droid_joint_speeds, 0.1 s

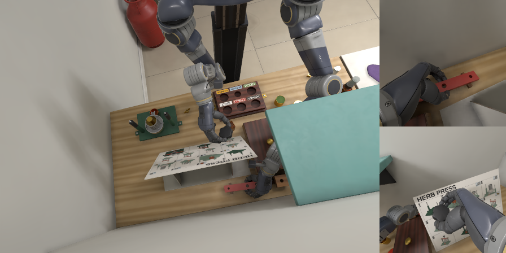R joints -60 26 52 133 -9 -93 40, 452 -80 271, 34 62 -71, 88 -48 0, 42, tips 15 18 124, 24 74 125, 6 75 126, -10 43 56, -22 42 51. L joints 18 55 -79 55 48 -36 57, 642 3 24, -2 -50 -87, -99 -8 7, 24, tips 15 -27 124, 23 -66 125, 6 -66 125, -10 -40 64, -21 -39 58. Torso joints 609. Base. Camera 664 -110 999, -32 -13 -94, 5 99 -16

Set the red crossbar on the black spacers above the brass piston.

[0.00, 0.00, 0.00, 0.00, 0.00, 0.00, 0.00, 0.71, 0.000, 0.000, 0.000, 0.000, 0.000, 0.000, 0.000, 0.000, 0.000, 0.000, 0.000, 0.000, 0.000, 0.000, 0.000, 0.00, 0.00, 0.00, 0.00, 0.00, 0.00, 0.00, 0.90, 0.008, 0.006, 0.010, -0.001, 0.010, -0.001, 0.000, 0.000, 0.000, 0.000, 0.000, 0.000, 0.000, 0.000, 0.000, 0.000, 0.000, 0.000, 0.00]
